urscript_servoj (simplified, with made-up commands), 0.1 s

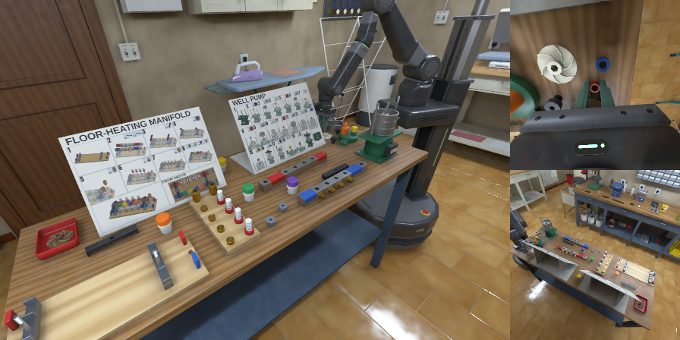R joints -4 56 92 0 32 -19, 540 -30 793, 0 0 -100, 39 -92 0, 18. Torso joints 486. Base. Camera 1131 1086 1297, -16 -84 -52, -98 21 -4
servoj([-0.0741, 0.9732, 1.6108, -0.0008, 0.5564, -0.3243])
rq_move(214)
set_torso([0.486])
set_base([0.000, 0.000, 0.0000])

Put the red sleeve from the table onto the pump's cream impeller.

servoj([-0.0773, 0.9548, 1.6170, -0.0009, 0.5685, -0.3209])
rq_move(255)
set_base([0.000, 0.000, 0.0002])
